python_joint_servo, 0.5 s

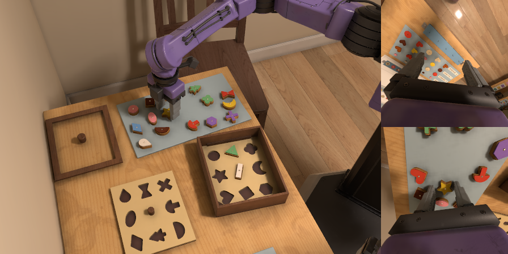R joints 110 100 66 89 -61 -103 29, 377 -621 829, 0 0 -100, 11 99 0, 46. L joints 132 -9 36 53 9 -98 64, 581 4 1028, 0 0 -100, 0 100 0, 94. Torso joints 670. Base. Camera 921 -141 1694, -49 -36 -80, -59 80 0
right.servo_j([1.914, 1.743, 1.153, 1.561, -1.067, -1.796, 0.503])
right.gripper.move(0.046)
left.servo_j([2.297, -0.152, 0.633, 0.930, 0.152, -1.718, 1.125])
left.gripper.move(0.094)
torso.move(0.670)
base.move(0.000, 0.000, 0.000)

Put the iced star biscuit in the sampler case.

right.servo_j([1.911, 1.739, 1.143, 1.555, -1.072, -1.778, 0.492])
right.gripper.move(0.032)
left.servo_j([2.297, -0.153, 0.633, 0.929, 0.153, -1.719, 1.125])
